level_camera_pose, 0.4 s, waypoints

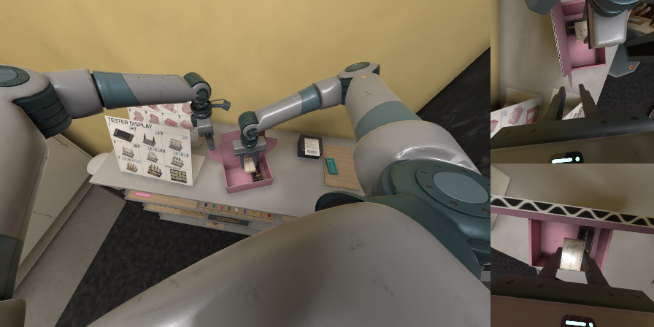R 18 662 415, 1 100 0, 98 -1 20, 50. L -146 551 450, 0 100 0, 22 0 -98, 34. Base. Head -26 57. Camera 1655, 0 84 54, 100 0 0
R504665354501600500598499520050 L464638362500600500522500402034 B500500500 E500500

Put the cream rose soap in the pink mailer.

R495669352500600500598500522046
